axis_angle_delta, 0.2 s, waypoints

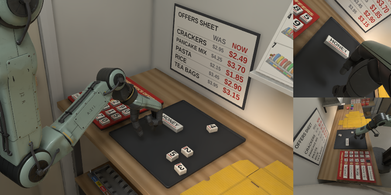R 451 174 56, 3 -14 -99, 98 19 1, 17, tips 20 31 149, 20 83 150, 8 52 89, -13 48 79. Camera 100 -685 775, 32 78 -53, 93 -36 2

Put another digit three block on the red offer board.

position: 1.5 -4.4 0.0; rotation: 0.92 -0.10 -0.37 2.5; gripper: 1.7; thumb: 0.0 0.0 0.0; index: 0.0 -0.1 0.0; middle: 0.1 0.0 0.1; ring: 0.0 0.0 0.1
